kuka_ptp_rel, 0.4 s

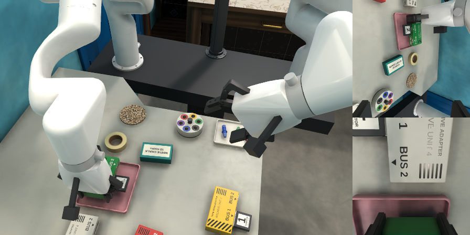R joints 15 41 3 78 -2 62 11, 673 -143 47, -1 0 -100, 12 -99 0, 59. L joints 42 0 -37 118 56 68 -19, 530 122 237, 3 -78 -63, 0 -63 78, 89. Camera 961 149 719, -64 -19 -75, -29 96 0

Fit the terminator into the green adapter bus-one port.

R: PTP_REL {A1 0.00, A2 1.00, A3 0.02, A4 1.02, A5 -0.18, A6 -2.19, A7 -0.34}
R: GRIP(49.6)
L: GRIP(89.0)
